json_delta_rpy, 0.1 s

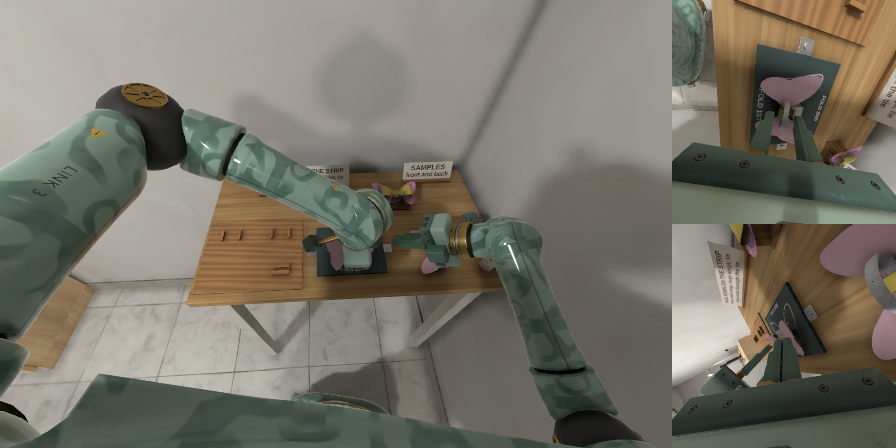R 472 -94 73, 27 78 -57, -20 -53 -82, 0. L 445 9 59, 31 4 -95, 94 13 32, 28. Base. Head 7 53. Camera 140 9 559, 60 7 -80, 12 -99 0

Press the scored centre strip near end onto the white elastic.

{"right": {"grip": 0.05}, "left": {"position": {"x": -0.1, "y": -0.3, "z": 0.0}, "grip": 0.24}}
